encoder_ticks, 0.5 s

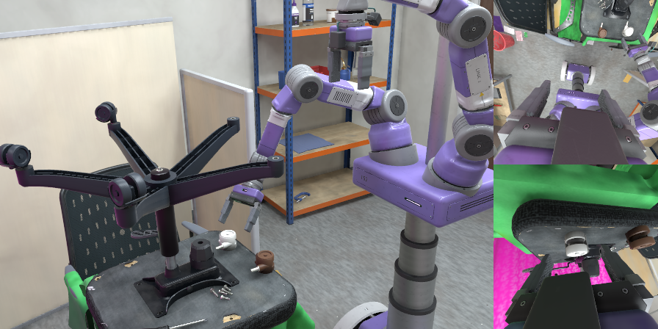R joints -5 63 -38 100 120 44 32, 578 -236 145, 64 31 -71, -43 90 0, 94. L joints -41 22 -21 61 -11 105 19, 417 99 637, 0 0 -100, 0 -100 0, 94. Torso joints 367. Camera 1117 932 860, -42 -83 -37, -88 47 -4
1992,2761,1613,3191,3418,2547,2413,94,1577,2302,1813,2746,1920,3242,2269,94,367

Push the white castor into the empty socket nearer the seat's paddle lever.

2023,2848,1647,3051,3383,2517,2466,71,1577,2301,1813,2746,1919,3242,2269,94,367
